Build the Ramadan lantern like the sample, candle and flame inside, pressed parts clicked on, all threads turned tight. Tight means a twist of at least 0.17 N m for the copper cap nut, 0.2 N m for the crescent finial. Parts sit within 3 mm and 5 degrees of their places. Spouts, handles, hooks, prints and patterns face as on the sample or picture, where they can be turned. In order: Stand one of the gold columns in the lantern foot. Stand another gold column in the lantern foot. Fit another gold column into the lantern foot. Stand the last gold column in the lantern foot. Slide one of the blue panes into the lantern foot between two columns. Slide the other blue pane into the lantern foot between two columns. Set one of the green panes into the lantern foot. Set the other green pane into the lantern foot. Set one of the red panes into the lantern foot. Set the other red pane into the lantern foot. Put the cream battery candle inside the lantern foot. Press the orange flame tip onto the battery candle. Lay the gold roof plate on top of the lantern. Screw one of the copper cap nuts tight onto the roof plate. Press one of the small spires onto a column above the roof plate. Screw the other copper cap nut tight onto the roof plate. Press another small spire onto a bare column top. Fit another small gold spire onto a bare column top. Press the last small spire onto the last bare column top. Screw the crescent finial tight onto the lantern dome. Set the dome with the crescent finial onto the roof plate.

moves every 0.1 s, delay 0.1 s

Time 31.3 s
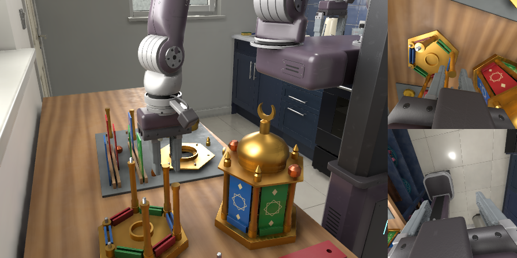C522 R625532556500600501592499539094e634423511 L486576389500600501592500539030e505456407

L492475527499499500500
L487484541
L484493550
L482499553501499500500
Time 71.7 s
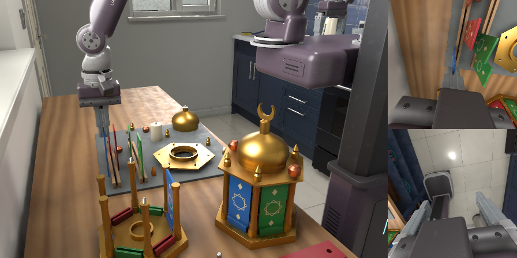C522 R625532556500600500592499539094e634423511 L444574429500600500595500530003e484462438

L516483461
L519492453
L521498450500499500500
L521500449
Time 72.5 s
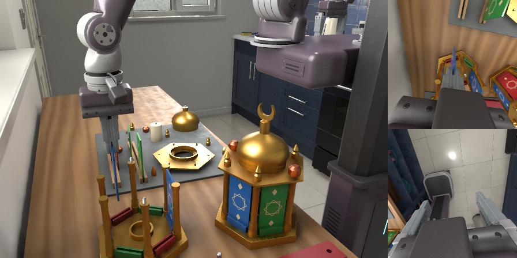C522 R625532556500600500592500539094e634423511 L460569391500600501595500532003e495457416

L514502455
L504507464500499500500
L496509476
L492507488
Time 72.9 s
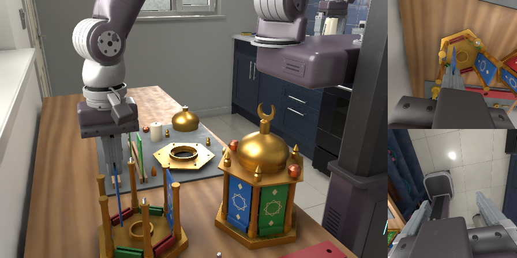C522 R625532556500600500592500539094e634423511 L464571373500600502594499533003e499462405

L493504496
hold
L500500501
hold
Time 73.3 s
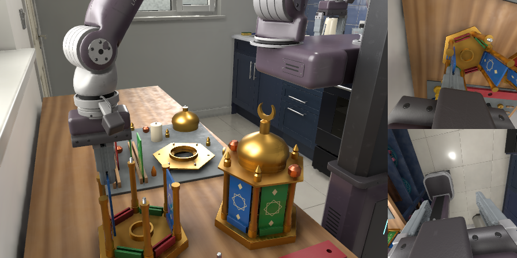C522 R625532556500600500592500539094e634423511 L461572371500600501594499533003e498466403

hold
hold
hold
L500499501
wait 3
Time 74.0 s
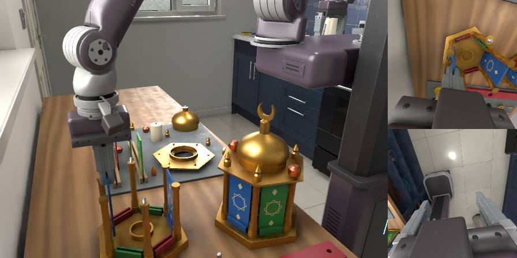C522 R625532556500600500592499539094e634423511 L461573371500600501594499533003e497466403

L500499500
L498500499
L496500499
L496501498
L497503498
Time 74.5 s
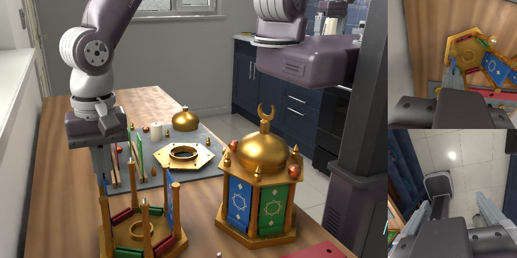C522 R625532556500600500592500539094e634423511 L460573370500600501594499533003e497467403

L497503499
L498503499
L500504500
L501504500
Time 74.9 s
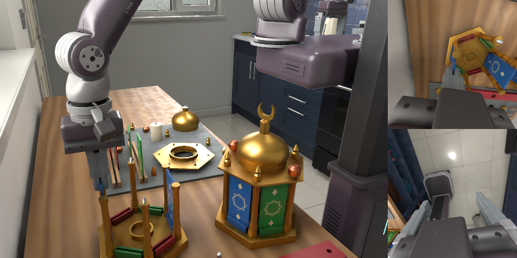C522 R625532556500600500592500539094e634423511 L459575370500600501594499533003e496470403

L501504501
L501505501
L501505501
L501504501
